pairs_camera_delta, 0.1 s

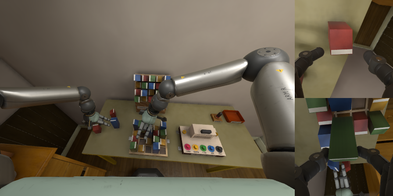R -25 157 604, -34 60 73, -10 75 -66, 34, tips 0 -27 144, 23 85 143, 0 24 146, -23 89 140. L -389 193 720, -21 67 71, -96 0 -28, 61, tips 0 40 145, 23 -102 129, 0 -38 146, -23 -101 131. Base. Camera 768, 0 -66 -75

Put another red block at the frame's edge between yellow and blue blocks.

R: position x=+2 y=+30 z=+30 rotation rx=-0.1 ry=-1.0 rz=-1.2 grip=-15 thumb thumb_x=+0 thumb_y=+24 thumb_z=-9 index index_x=+0 index_y=+5 index_z=-3 middle middle_x=+0 middle_y=-34 middle_z=-15 ring ring_x=+0 ring_y=+0 ring_z=+0 | L: position x=+0 y=+0 z=+0 grip=+1 thumb thumb_x=+0 thumb_y=+0 thumb_z=+0 index index_x=+0 index_y=+0 index_z=+0 middle middle_x=+0 middle_y=-1 middle_z=+0 ring ring_x=+0 ring_y=-2 ring_z=-2 | base forward=+0 left=+0 turn_left=+0.0
